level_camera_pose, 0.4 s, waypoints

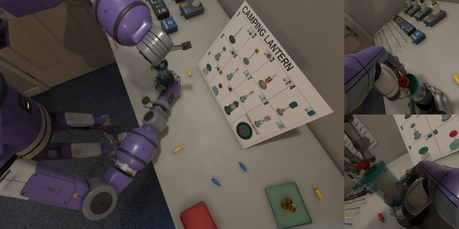R -84 628 384, -36 33 88, 93 0 38, 49, tips 16 14 124, 25 78 126, 6 78 125, -10 43 56. L -86 520 389, 0 100 1, 32 1 -95, 30, tips 14 -24 124, 24 -69 125, 7 -69 125, -10 -42 59. Base. Camera 681, -7 94 32, 100 8 0
R479657346464533588593500538049t500500500i500500500m500500500r500500500 L479630347500600501532501405030t500500500i500500500m500500500r500500500 B500500500

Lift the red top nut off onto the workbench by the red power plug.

R479658346464533587593500538034t500528494i498486498m500486497r500499501 L479630348500600501445501417030t501501500m500499500r500501507
